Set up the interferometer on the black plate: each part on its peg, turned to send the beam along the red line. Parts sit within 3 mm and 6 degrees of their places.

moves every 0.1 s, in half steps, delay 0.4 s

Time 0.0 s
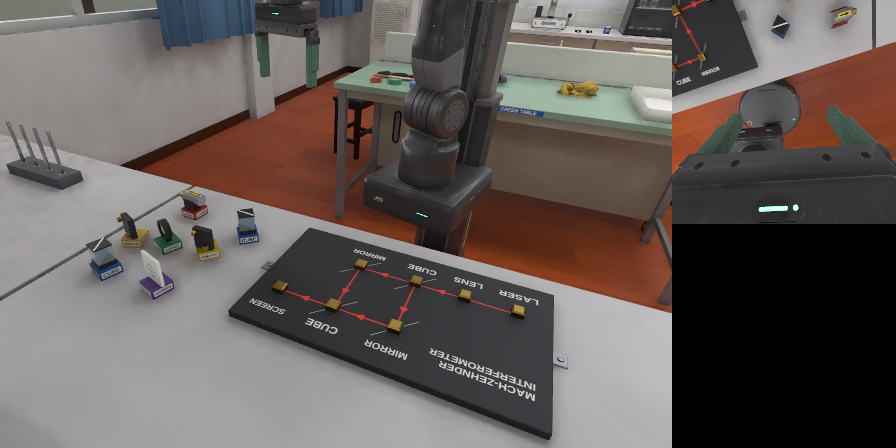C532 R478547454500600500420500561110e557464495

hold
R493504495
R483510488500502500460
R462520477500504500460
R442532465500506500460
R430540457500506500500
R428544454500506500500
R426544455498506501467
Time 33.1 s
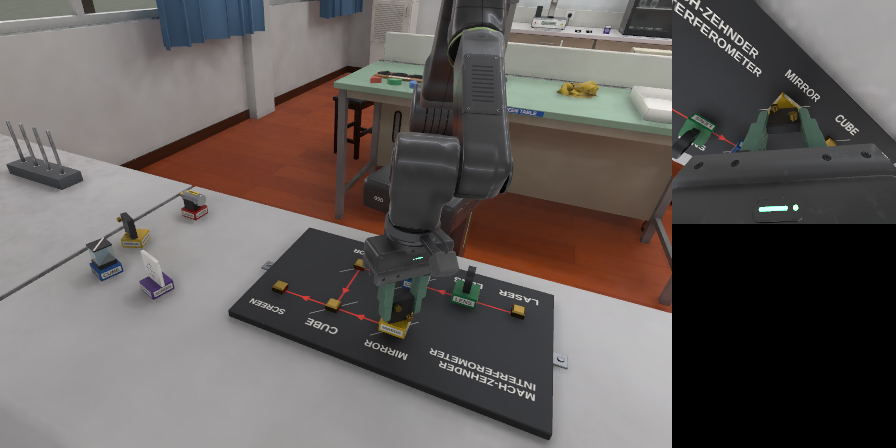C532 R526608362500600500406500465038e552491428

hold
hold
R500498503
hold
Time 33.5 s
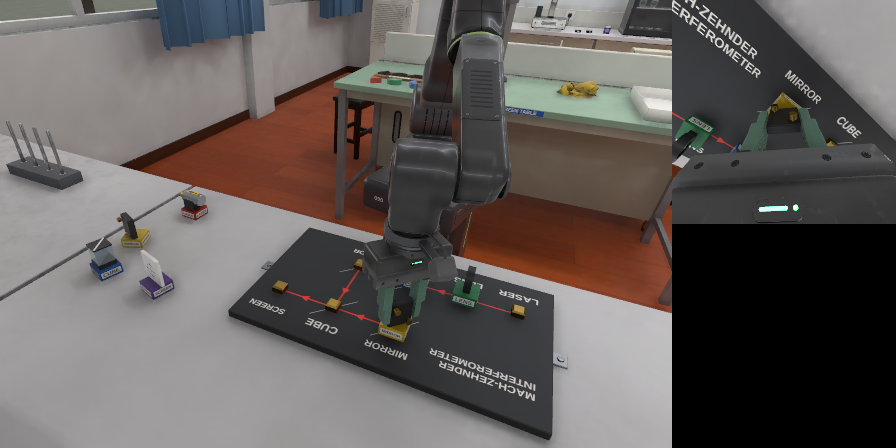C532 R526609362500600500406500465038e552491428

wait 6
R500498503500500500514
hold
hold
hold
hold
hold
R498484501
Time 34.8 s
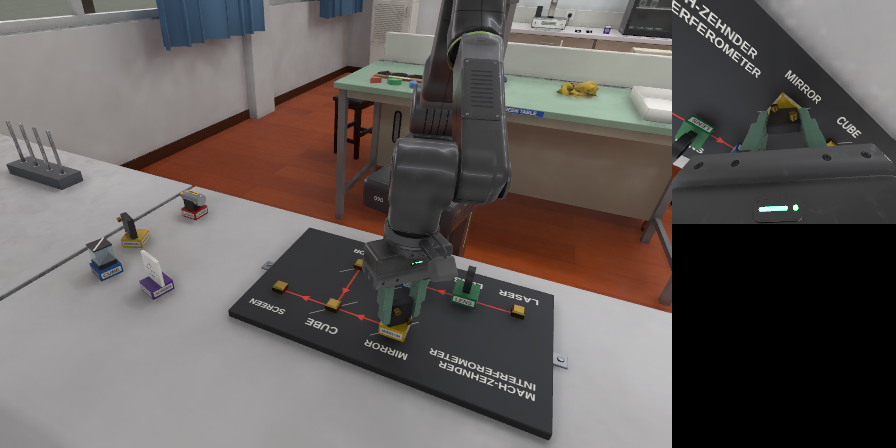C532 R526609362500600500406500465052e552491428

R498466501
R493440504
R480424507
R447438515498494501500
R415466523500490500500
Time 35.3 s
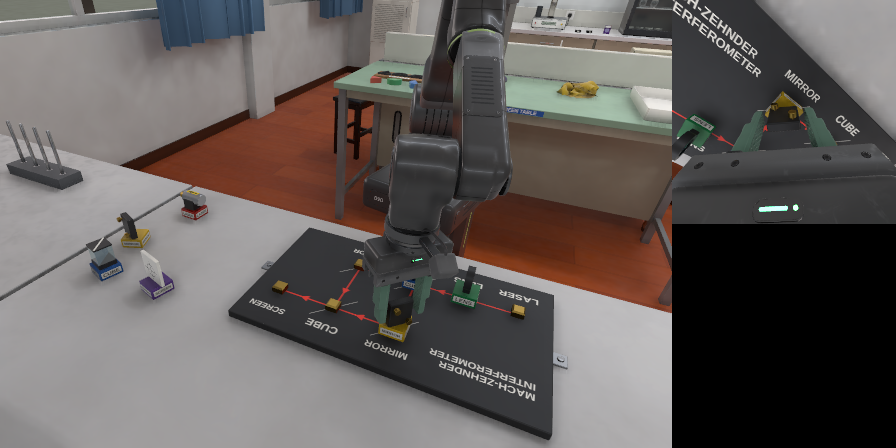C532 R526606362500600500406500465052e552490430

R398484528500488500500
R398492528500486500504
R399496529500486500500
R398498528500484500500
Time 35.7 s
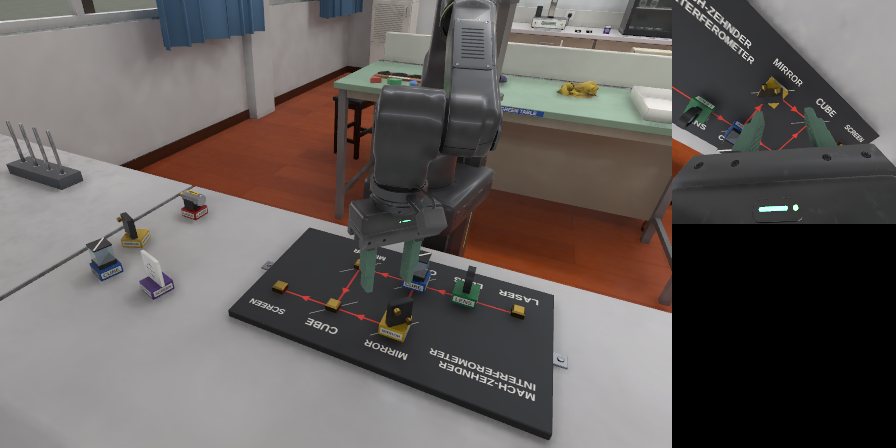C532 R515594364500600500408500461052e548486436

R398498528500484500500
R400498526500484503500
R400498526500482503500
R400498526500482500500
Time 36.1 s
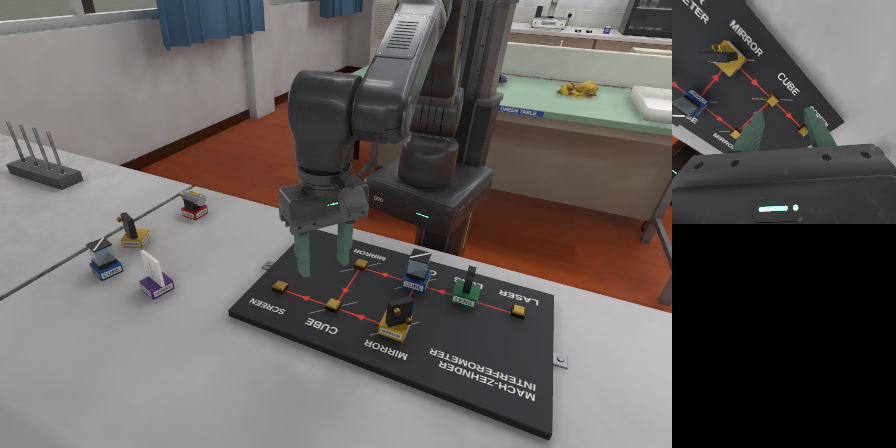C532 R492593370501600500413501451056e536487437

R398500528500484500500
R401502528498484501500
R401502528498484501500
R400502526501484502500
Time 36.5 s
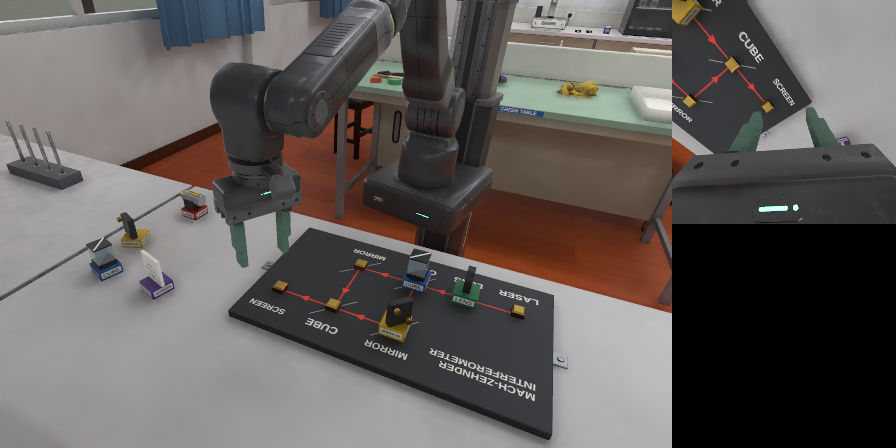C532 R469592376500600500420500440056e525492437

R400506526501486502500
R402510527500486500500
R413516523498490501500
R430520519498492501500
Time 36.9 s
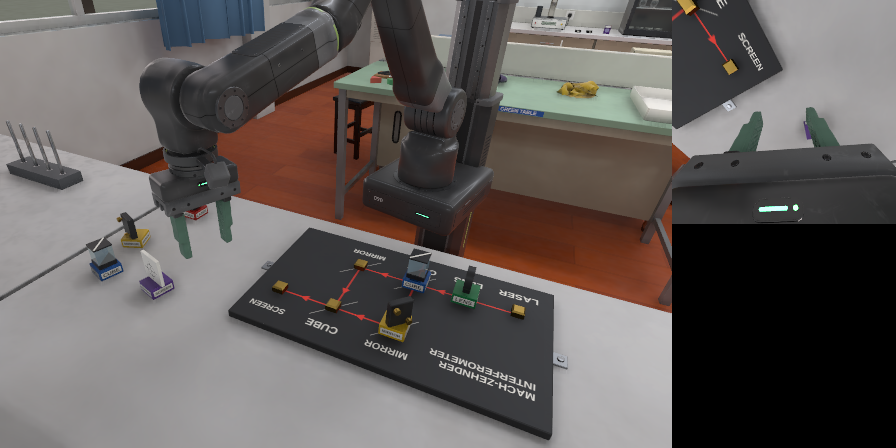C532 R447593381500600500428500430056e512499437

R459516513
R484512506
R497506500
hold
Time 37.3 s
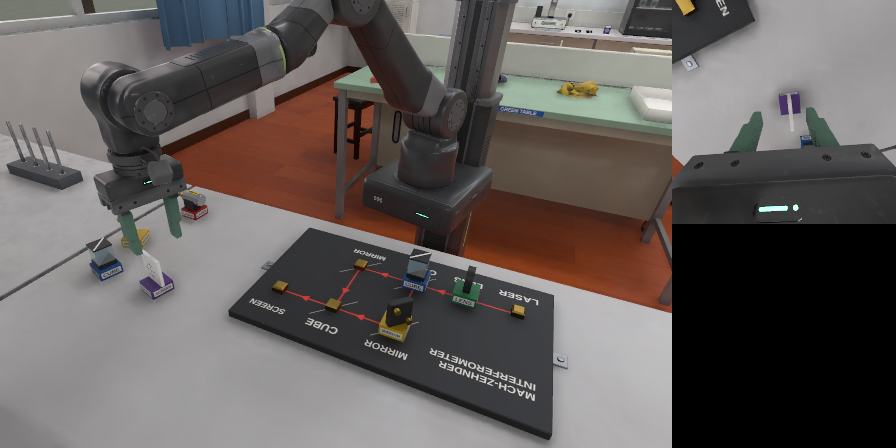C532 R427597386501600500435500424056e500509437

hold
hold
hold
hold
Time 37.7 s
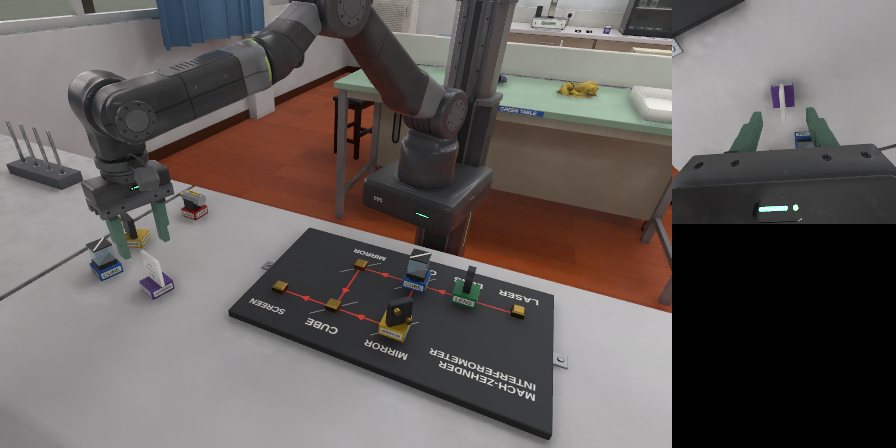C532 R425599387500600500435500424056e498511436

R506498501
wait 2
R503498500
hold
R503500500
R501512502
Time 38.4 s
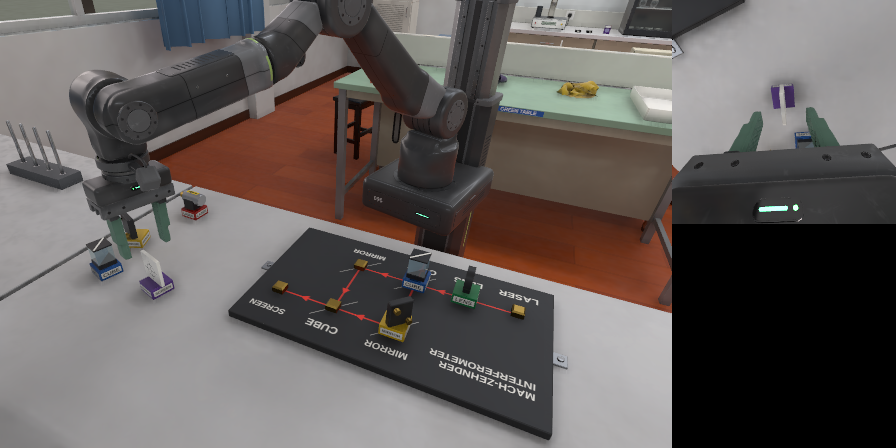C532 R425599387500600500435500424056e498511436

R503530503
R503552503
R501566502
R501568502
R501560502
R503540500
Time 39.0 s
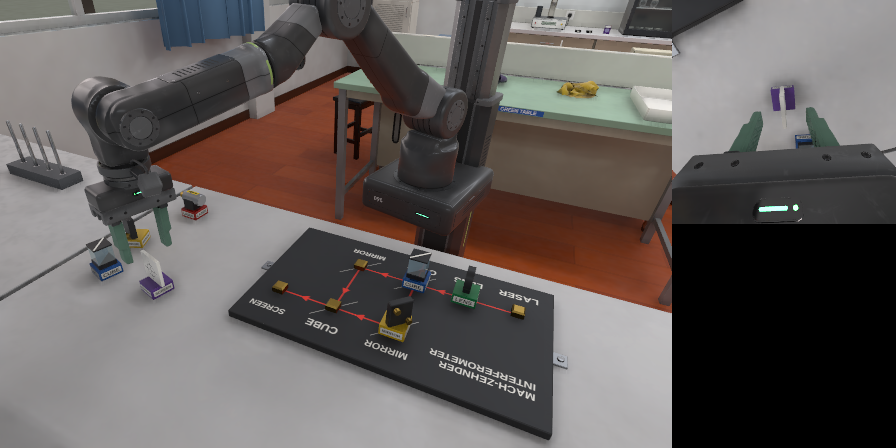C532 R425604387500600500435500424056e497513435

R503520500
R501506502
R501502502
hold
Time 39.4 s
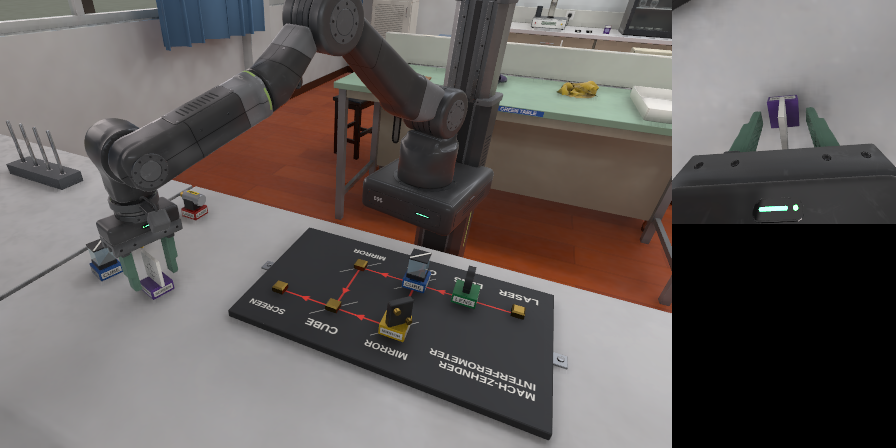C532 R425618387500600500435500424056e495519433

R503498500501500502478
hold
R501498502500500500500
R501498502
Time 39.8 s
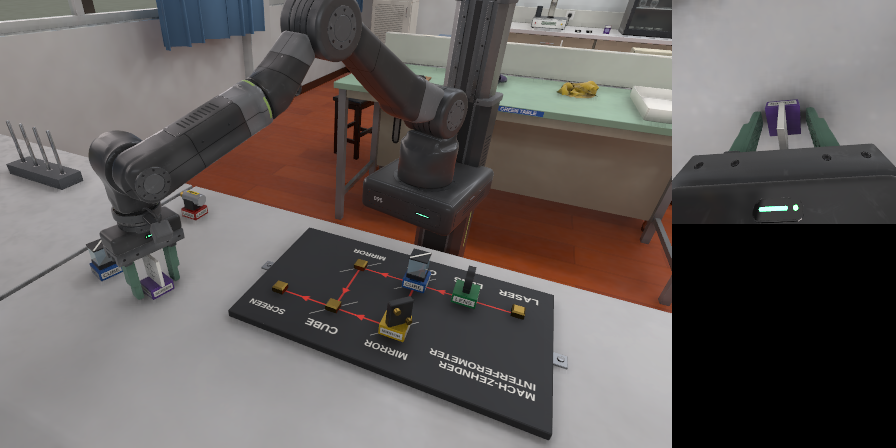C532 R425620387500600500435500424056e495519433

hold
hold
hold
hold
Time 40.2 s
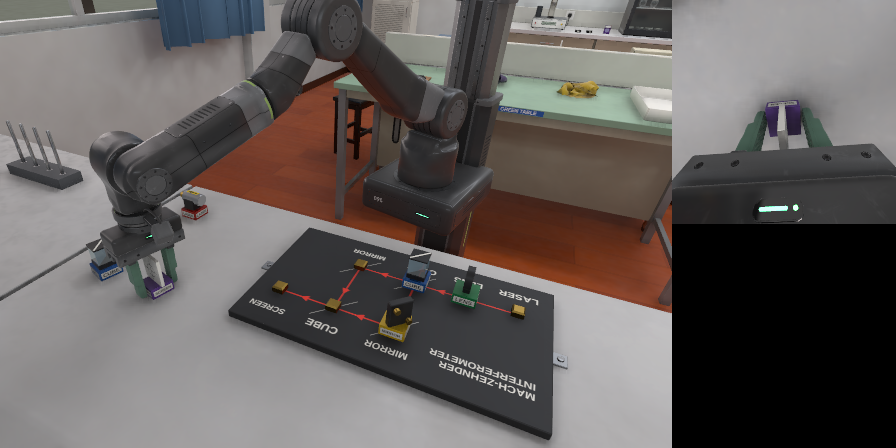C532 R425620387500600500435500424039e495519433

R504482502
R511464501500504500500
R534444497500518500500
R560434497500532500500
R578446497500546500500
R584468498500558500500
R586484496500562500500
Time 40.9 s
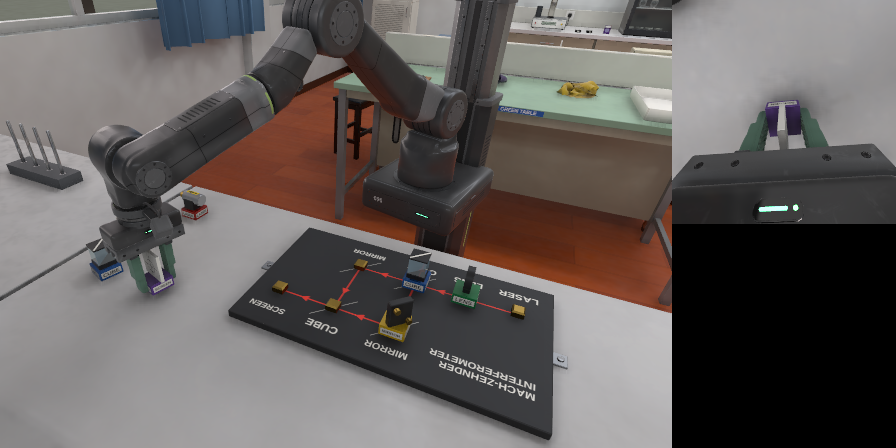C532 R427615387500600500432500426039e498514434

R583490496499564498500
R581496498499566498500
R581500498502566499500
R586502496502564499500
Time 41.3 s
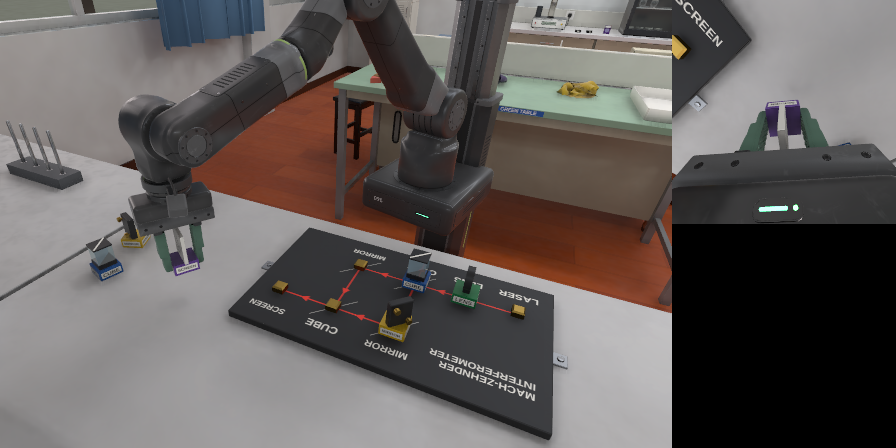C532 R444605386499600500410499457039e510501437

R586506496500562500500
R581516497500552500500
R570524499499540498500
R541522500499524498500
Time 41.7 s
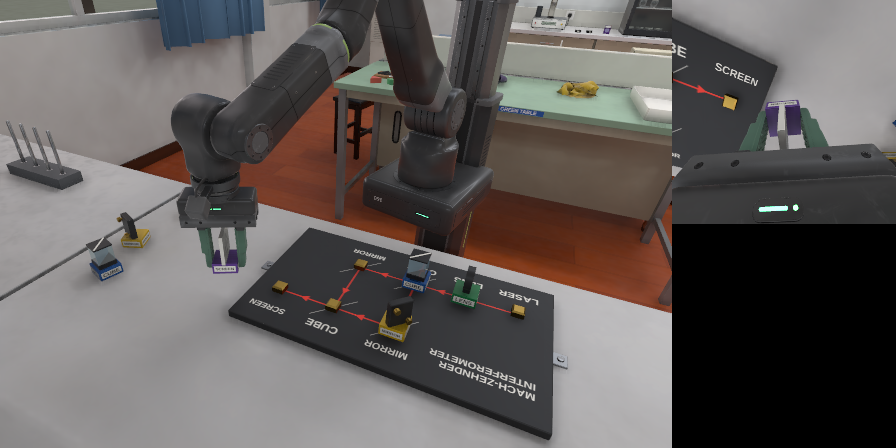C532 R462605385500600500400500505039e520494437

R516514500
R504506502500502500500
hold
hold
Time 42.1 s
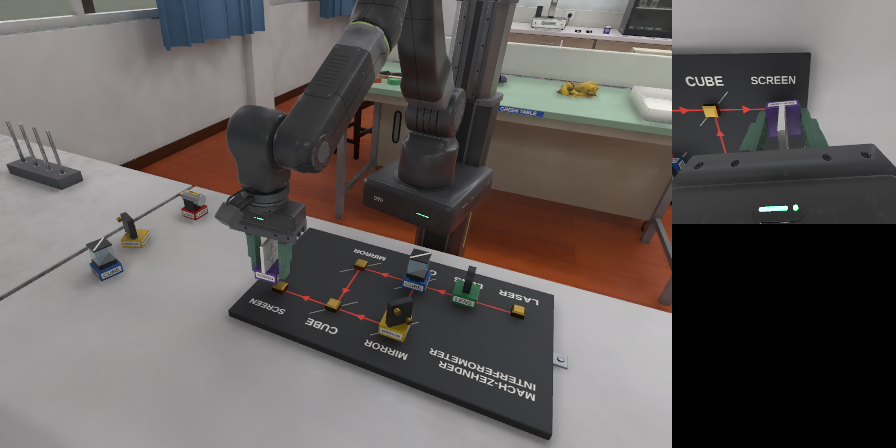C532 R478609384500600500408500540039e527491436

hold
hold
hold
hold
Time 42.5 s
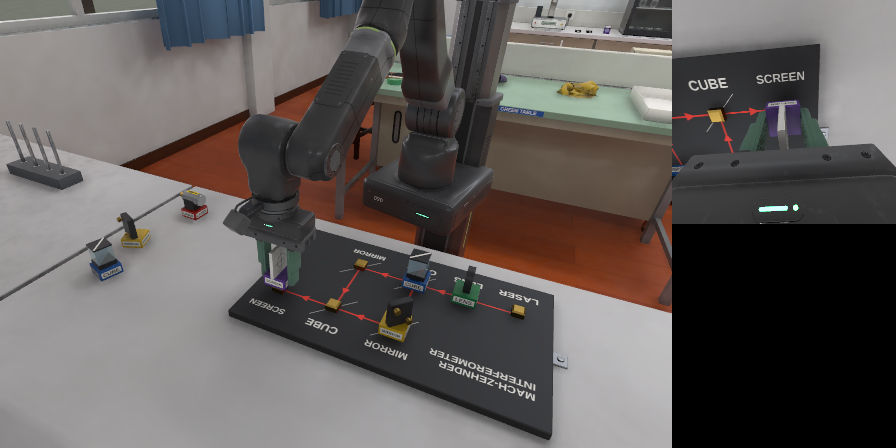C532 R479611384500600500409500542039e527491436

R498498501
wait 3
R501502502
R501506502
R500508503
R500510503
R501510502
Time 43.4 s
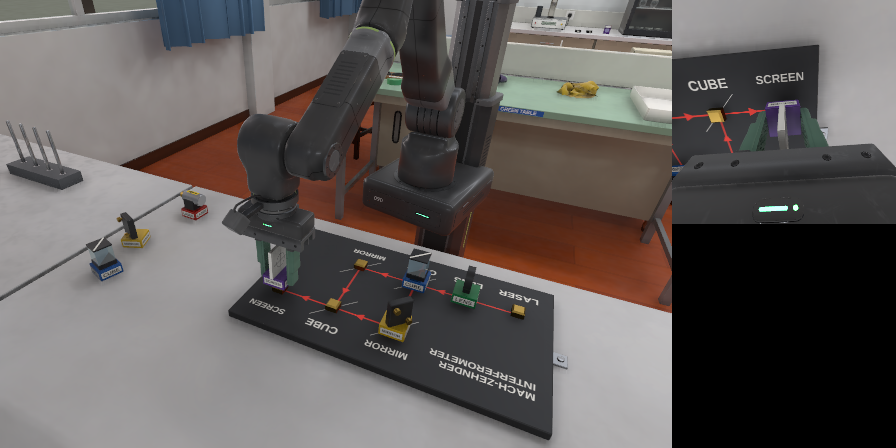C532 R479611384500600500409500542039e527492436

R501510502
R501508502
R501508502
R501506502
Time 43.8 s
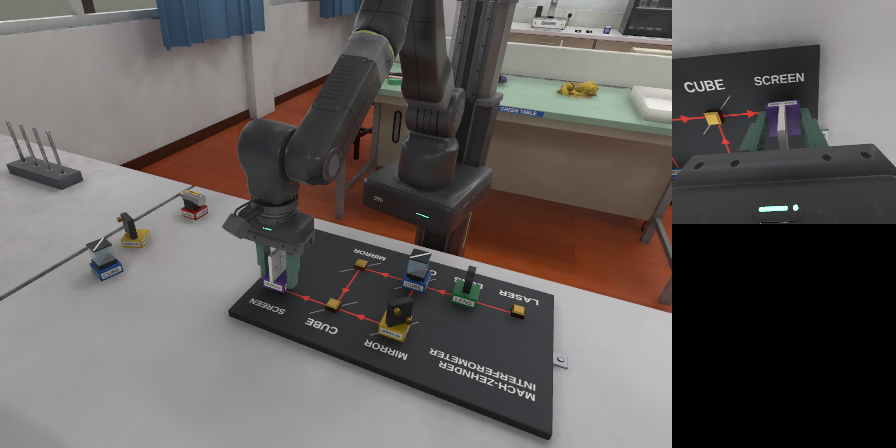C532 R479613384500600500409500542039e526493435

R501504502
R500502503
hold
R501500502
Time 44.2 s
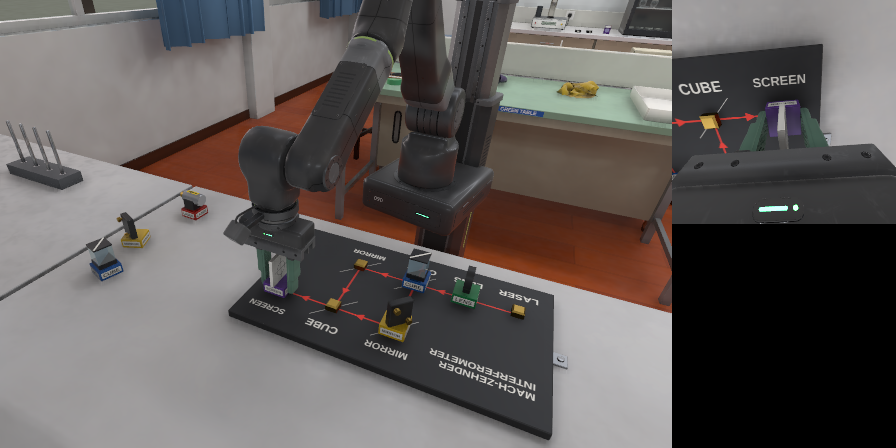C532 R479616384500600500409500542039e526494434

R501500502
hold
R501500502500500500514
hold
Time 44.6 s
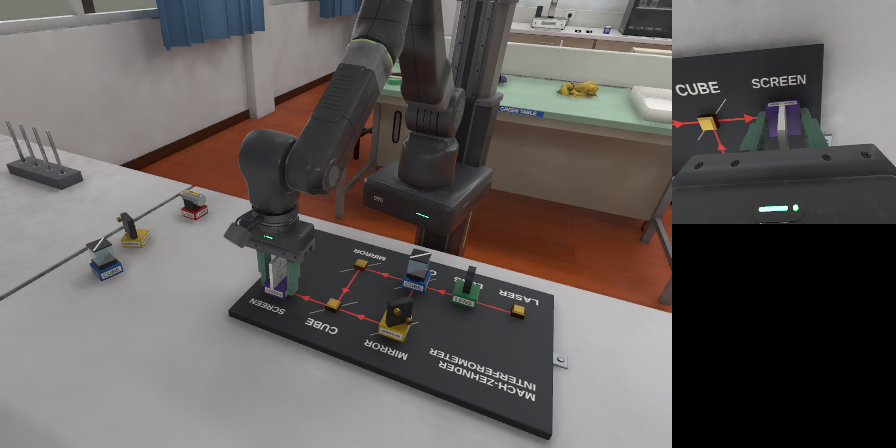C532 R479616384500600500409500542039e525494434

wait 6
R501482502
R500462503
R497434503
R491412505
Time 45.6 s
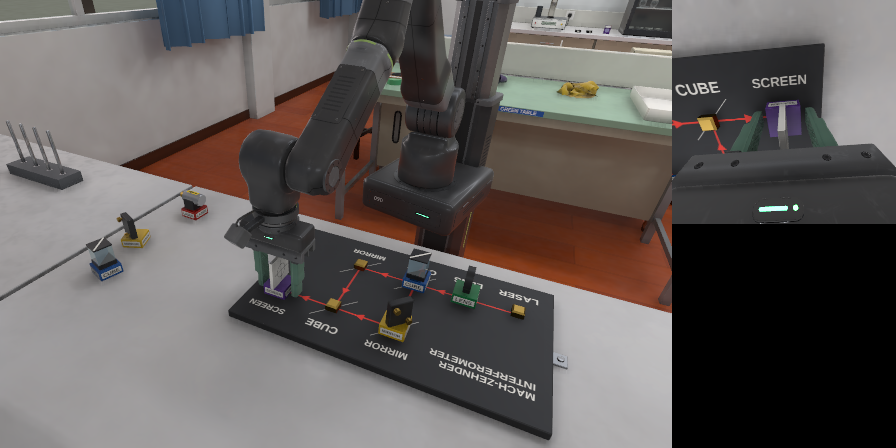C532 R479616384500600500409500542053e525494434

R470408514500504500500
R448424528500506500500
R424452537500508500500
R411476543500512500500
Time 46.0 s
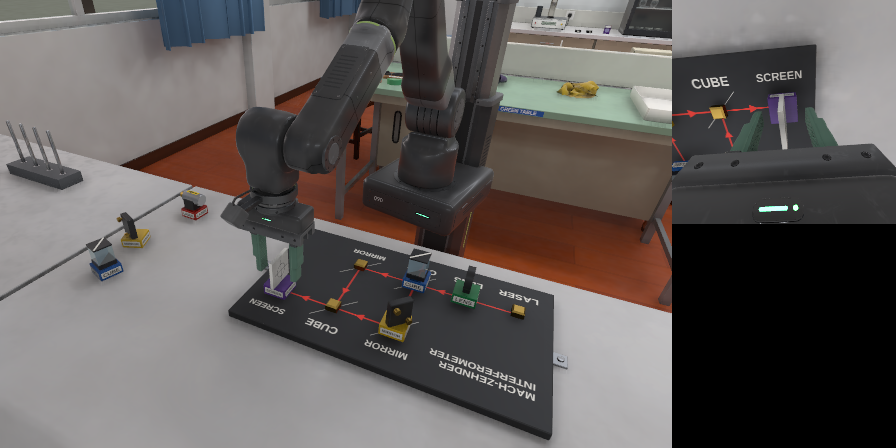C532 R478603385500600500409500542053e528488440

R405492545500514500500
R405496545500514500500
R406498547500514500500
R406500547500514500500
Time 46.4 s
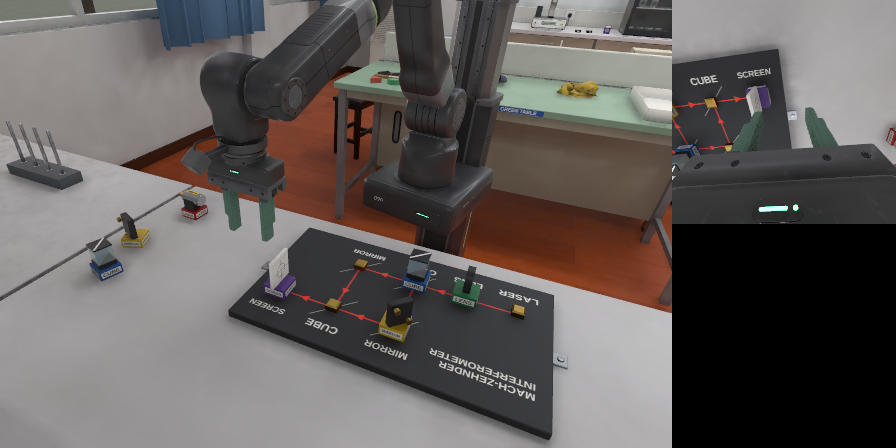C532 R463591392500600500412500548053e522487446

R403500547501514502500
R405500545501516502500
R406504547498516501500
R406506547498514501500
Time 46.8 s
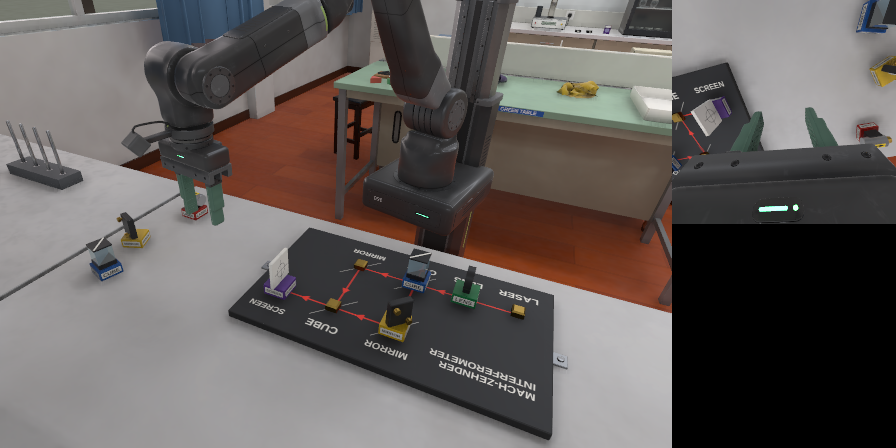C532 R441591402501600500418501557053e510492448

R406510544501512502500
R410518541501512502500
R423528538500510500500
R442534530498506501500
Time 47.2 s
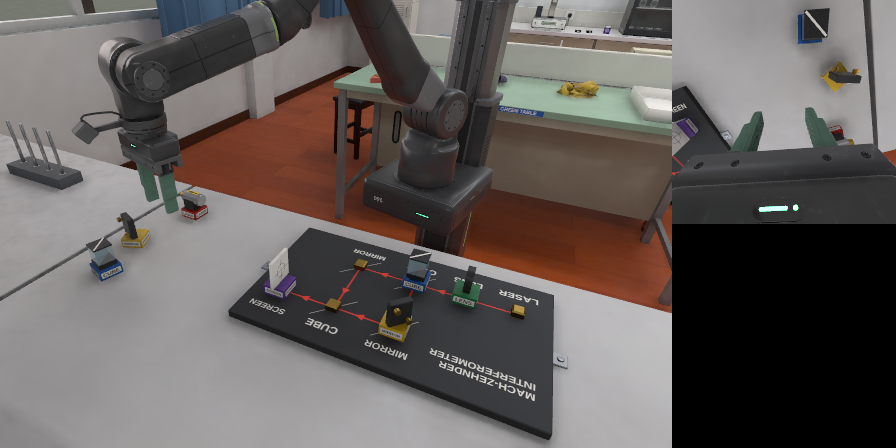C532 R420592412501600499425501566053e497500451

R467528517
R489516506
R501506502501500502500
hold
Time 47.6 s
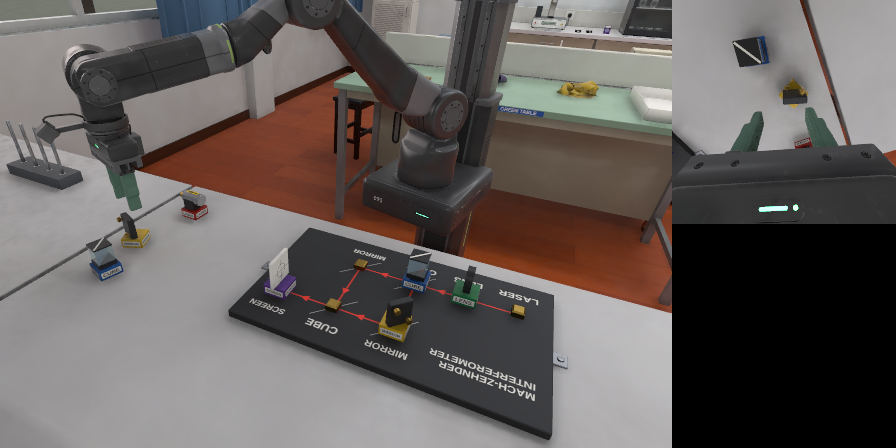C532 R402598420501600500430501571053e485512452

hold
hold
hold
hold
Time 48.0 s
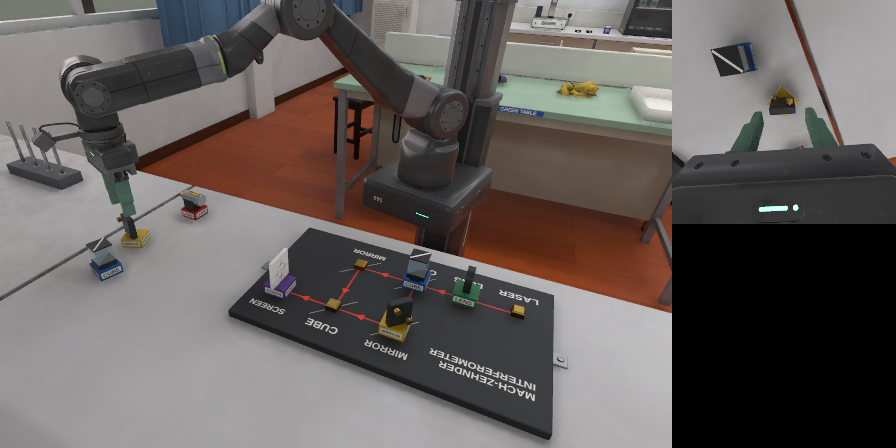C532 R400601421500600500430500571053e484514452

R504496499
R506496498
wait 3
R503512500
R503528500500502500500
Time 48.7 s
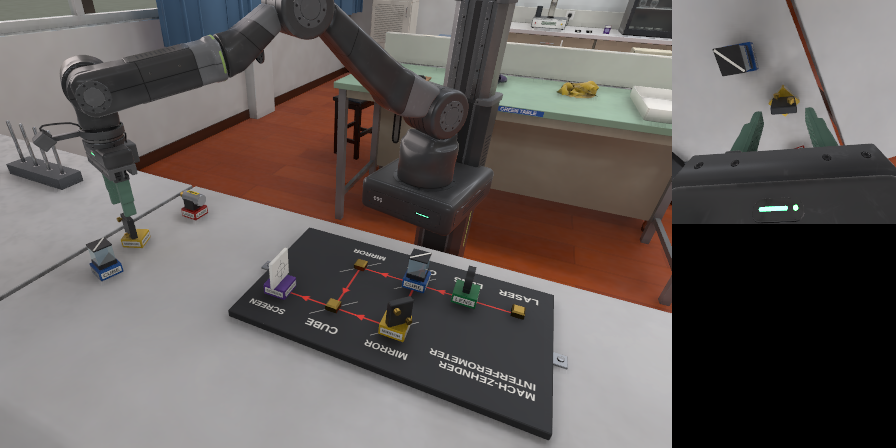C532 R401601421500600500430500571053e484514452

R503544500
R503552500
R503540500
R503520500
hold
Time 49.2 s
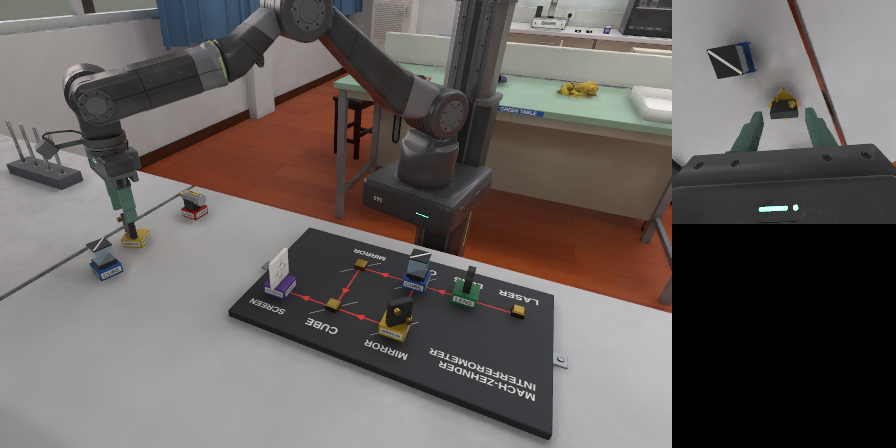C532 R401607421500600500431500572053e483516451

R503500500
R503498500500500500478
hold
hold
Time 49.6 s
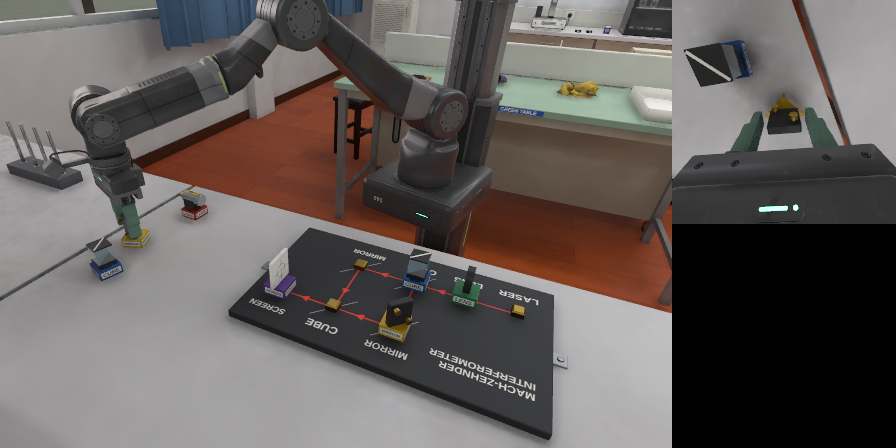C532 R401613421500600500431500572053e482518451

R501498502
hold
hold
R503498500
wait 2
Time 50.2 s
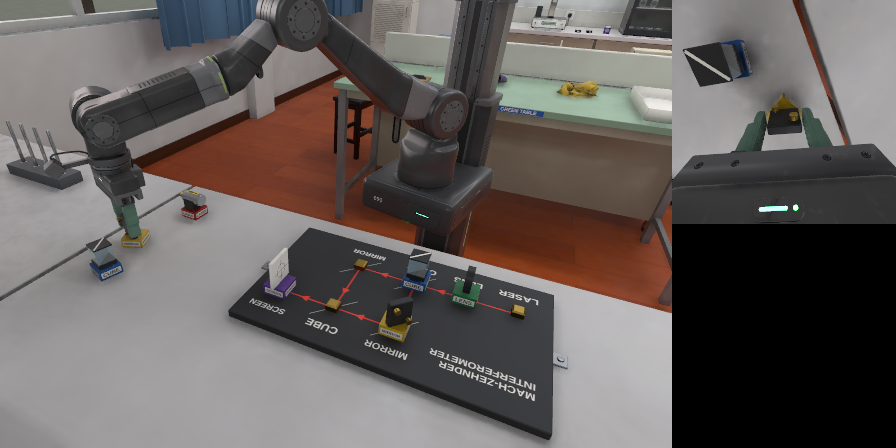C532 R401613421500600500431500572037e481519451

R507482499500502500500
R517464499500504500500
R546448493498514501500
R576444489500528500500
R597452485500538500500
R605468483500546500500
R608478483500552500500
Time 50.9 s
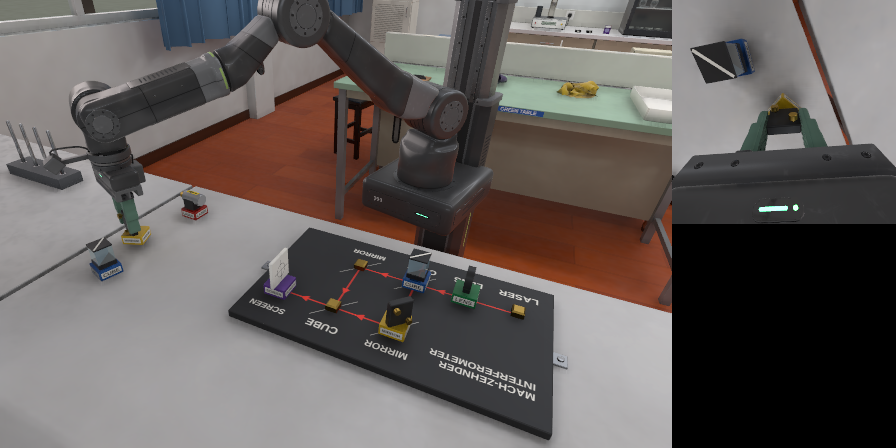C532 R403608421500600500433500574038e486512451

R607484484502554499500
R607490484502556499500
R604492484500558500500
R604494484499560498500
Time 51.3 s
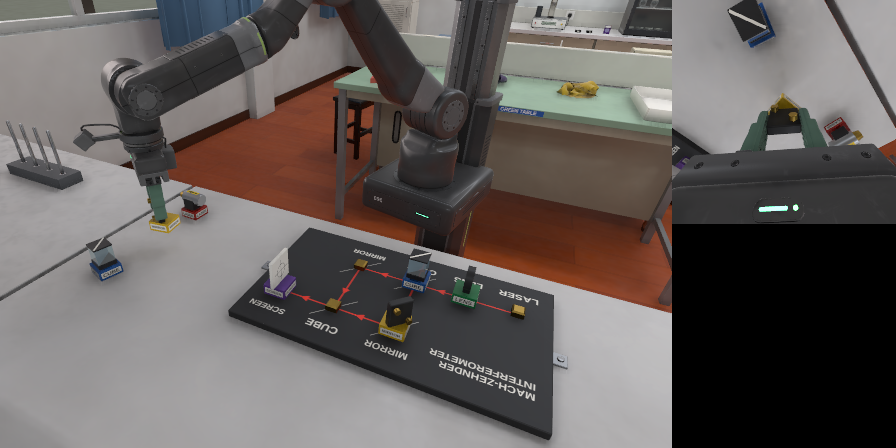C532 R425600417499600500459500591038e501496452

R602496485499562498500
R602498485500562500500
R602498485500560500500
R604498484499560498500
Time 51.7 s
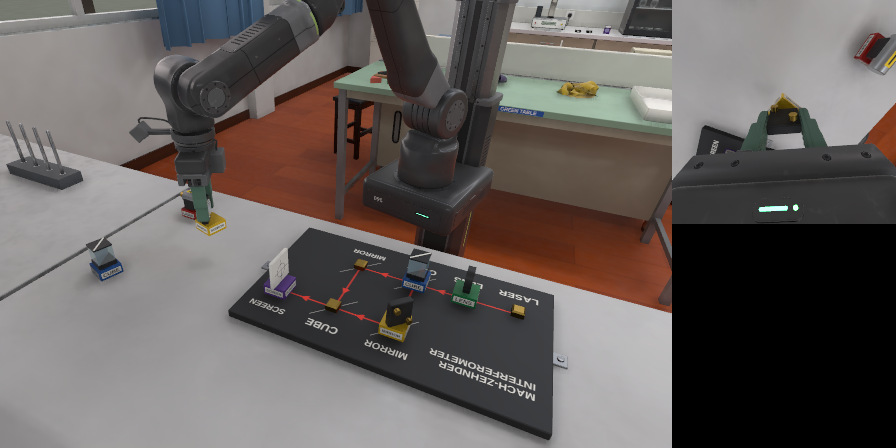C532 R448598413499600500502500600038e515486453

R604500484499560498500
R604502484500558500500
R605502485500556500500
R607504484499554498500
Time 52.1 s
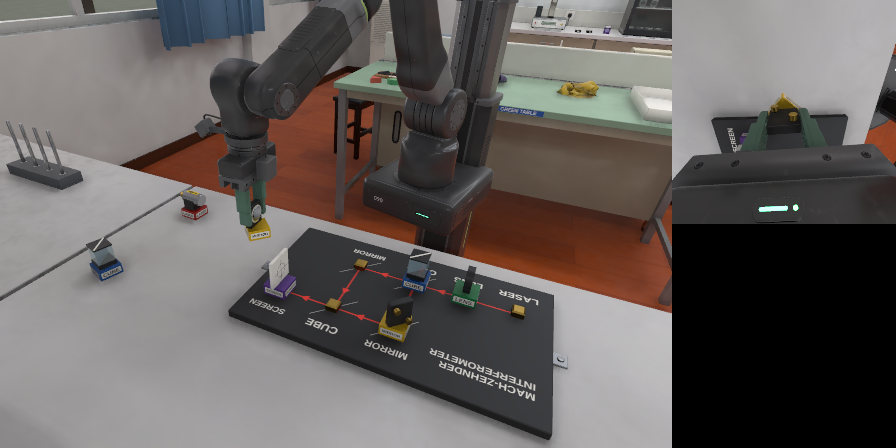C532 R470598410499600500547500589038e528479454

R607508484499550498500
R595514486500540500500
R579520489500530500500
R549518493499518498500
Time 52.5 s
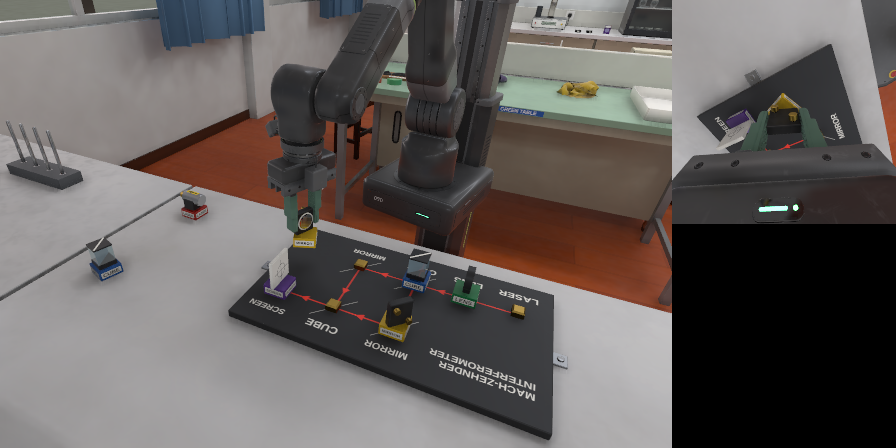C532 R494599406499600500580500560038e540475455

R522512498499508498500
hold
hold
hold
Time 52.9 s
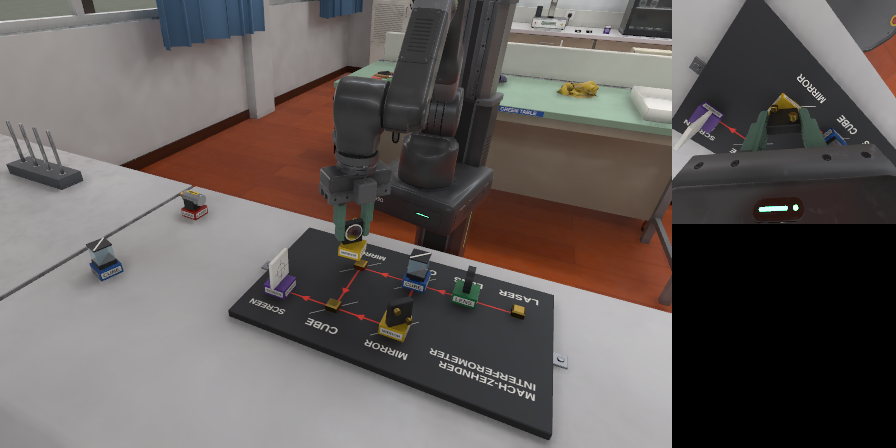C532 R513603403499600500593501536038e547475454

hold
R500500503
R497500503
hold
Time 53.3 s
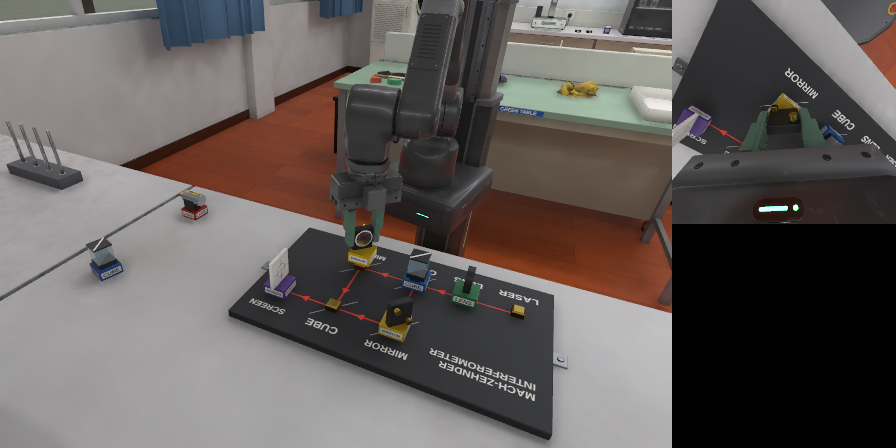C532 R514604402500600500594500534038e547475453

R500498503
hold
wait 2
R501504502
R501508502
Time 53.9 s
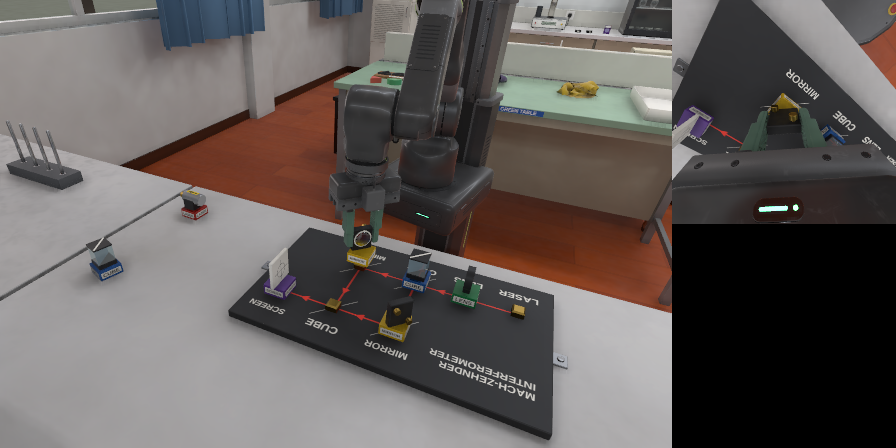C532 R514604403500600500594500534038e547475453

R500510503
R500508503
R501508502
R501508502
R501508502
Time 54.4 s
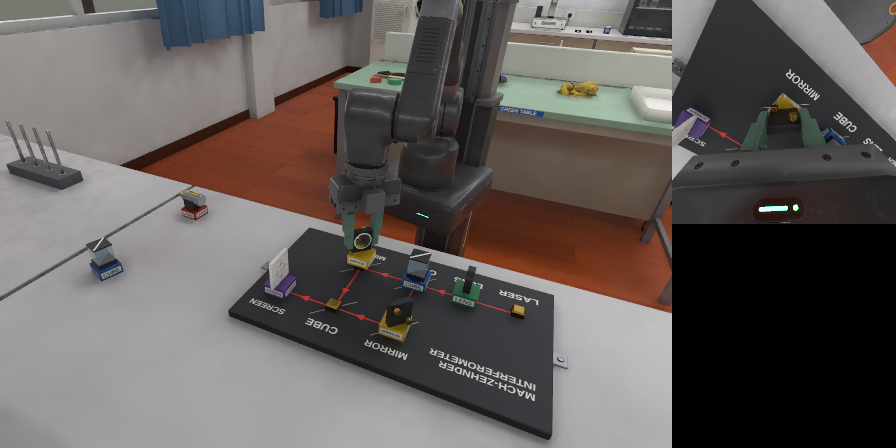C532 R514606403500600500594500534038e547476452

R500508503
R500506503
R500504500
hold
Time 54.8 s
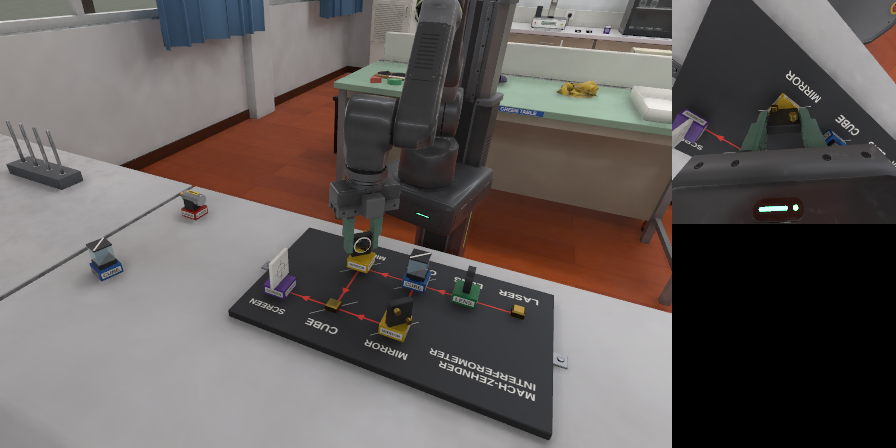C532 R514608403500600500594500534038e546477450

hold
R501498502
hold
hold
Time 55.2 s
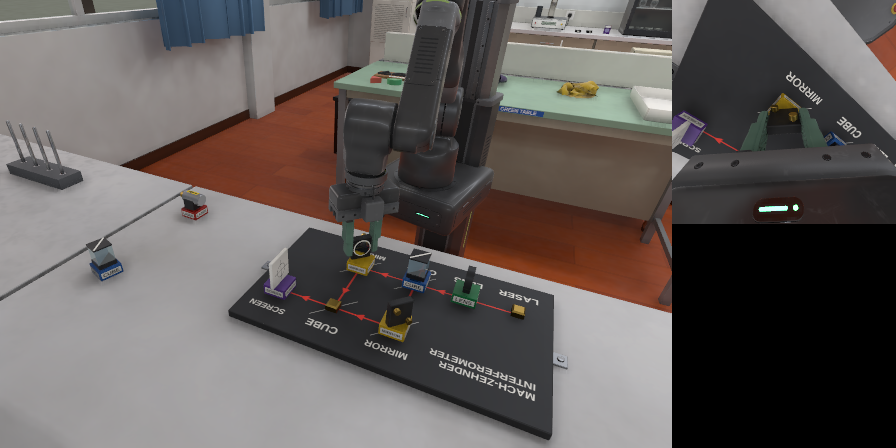C532 R514609403500600500594500534038e546477449

hold
hold
R498500501500500500514
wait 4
R501498502
hold
hold
hold
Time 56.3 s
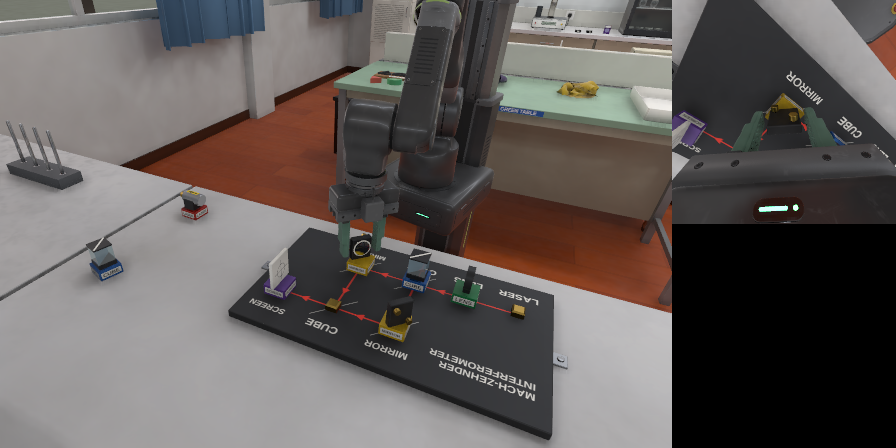C532 R514609403500600500594500534052e546477449

R500484503
R500464503
R492440506500498500500
R480426514500496500500
R450442531500492500500
R421468542500486500500
R408488548500482500500
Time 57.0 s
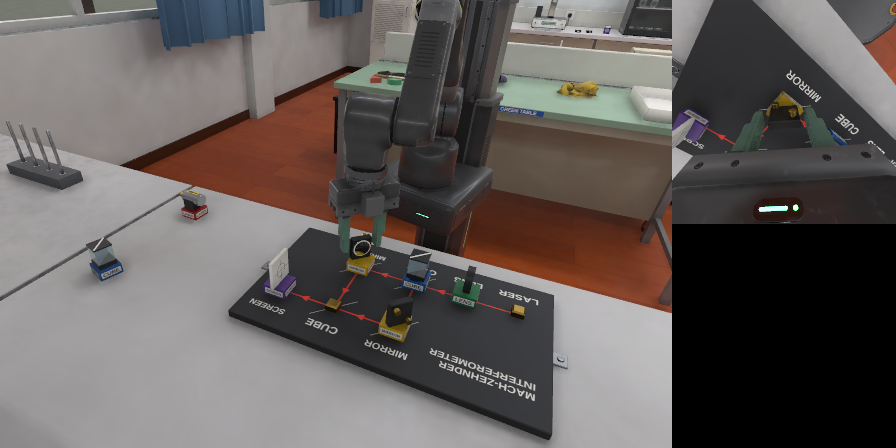C532 R514604403500600500594500535052e547474455

R407494551500480500504
R407496551501476502500
R409498550501476502500
R410500549500476500500
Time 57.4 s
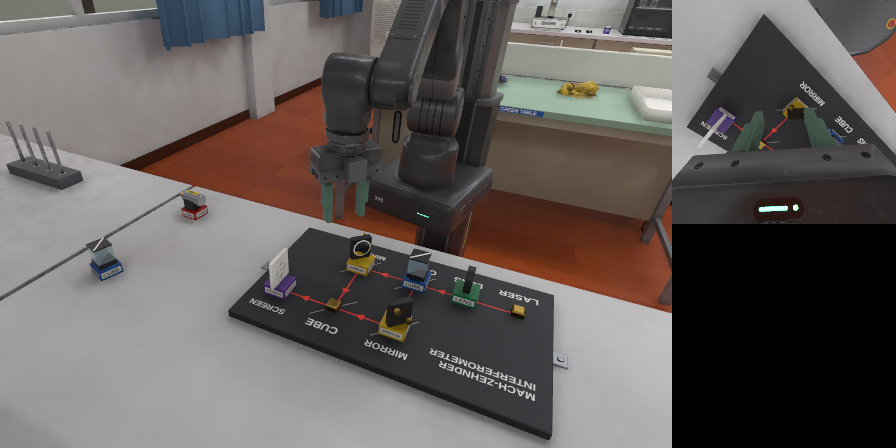C532 R500593410500600500591500542052e543472462

R410500549500474500500
R409498550501474502500
R409498550501474502500
R412502550501474502500
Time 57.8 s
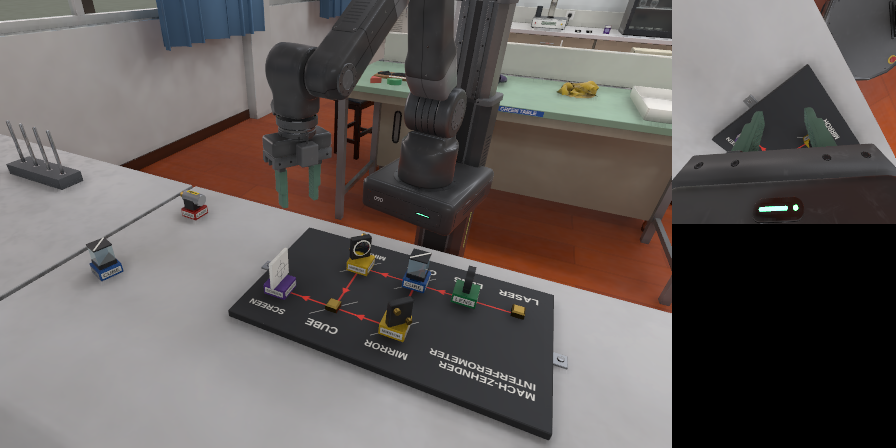C532 R480593421500600500582500558055e533474464

R410502549500474503500
R410504549498476501500
R410506549500478500500
R412512550501480502500
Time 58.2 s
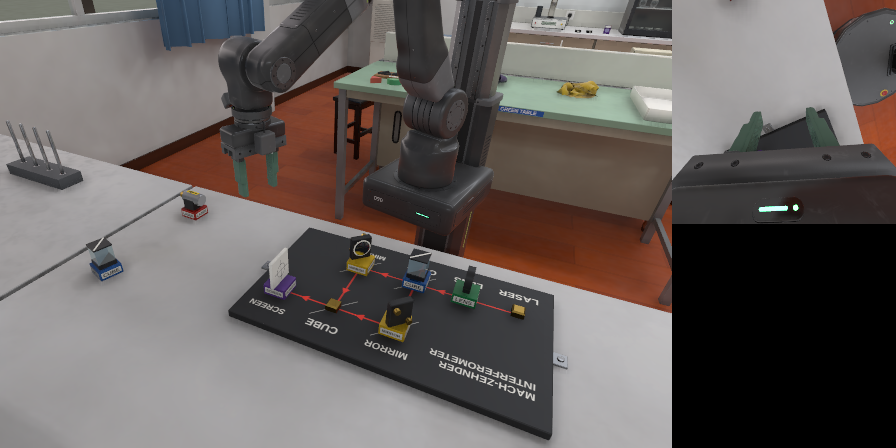C532 R459593431501600500569500573056e522477466

R413516549501480502500
R425524541501484502500
R442532533500490503500
R468528518
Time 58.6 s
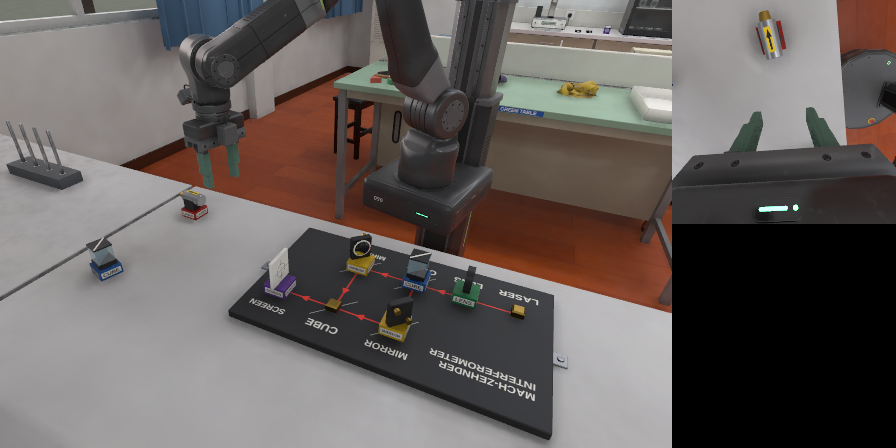C532 R439595442501600500554500584056e509483468

R489516506500498500500
R500506500
hold
hold
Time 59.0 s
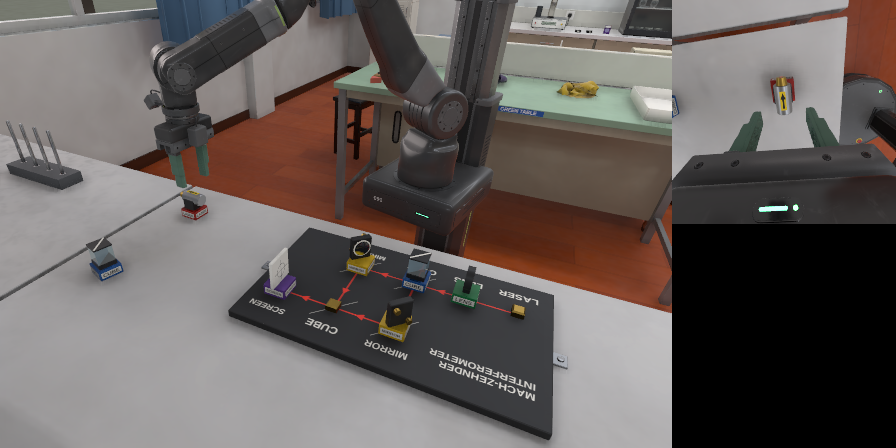C532 R424601451500600500545500589056e498490469

hold
hold
hold
R504496499
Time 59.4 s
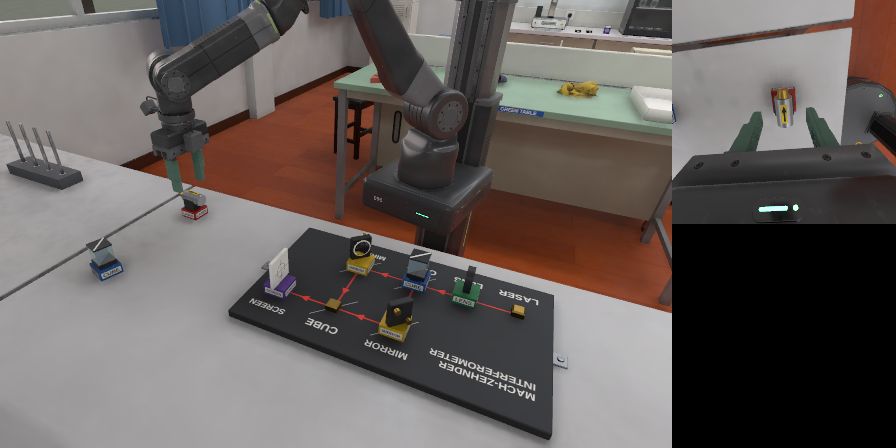C532 R423603451500600500545500589056e497491468

R506496498
R504498499
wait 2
R503510500
R503524500
R503542500
